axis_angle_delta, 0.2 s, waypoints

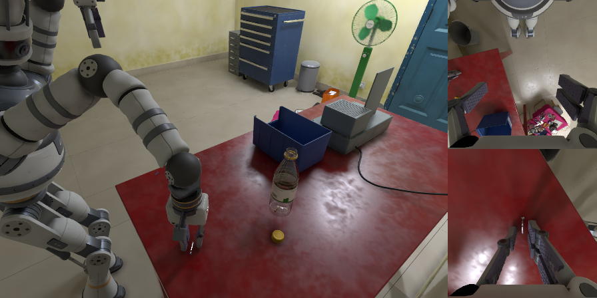R 391 -464 22, 0 0 -100, -87 48 0, 22. L 281 0 394, 0 0 -100, 0 100 0, 120. Camera 325 -819 561, 32 74 -59, 92 -39 0

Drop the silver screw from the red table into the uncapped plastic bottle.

right position: 0.0 0.0 -0.7; rotation: -0.53 -0.60 -0.60 0.1
